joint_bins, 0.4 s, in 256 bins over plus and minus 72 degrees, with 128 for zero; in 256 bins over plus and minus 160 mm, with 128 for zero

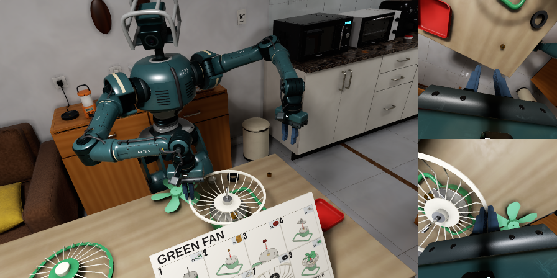R joints 77 39 -76 91 80 -96 86, 505 -193 137, 0 0 -100, -58 -81 0, 5. L joints 115 33 -124 77 -65 76 -53, 550 236 198, 0 0 -100, -100 -5 0, 28. Torso joints 414. Base. Camera 1121 -482 759, -72 45 -52, 57 81 -9

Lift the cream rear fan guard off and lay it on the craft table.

136 127 133 128 134 118 129 0 122 131 138 128 120 133 58 66 128 128 128 128
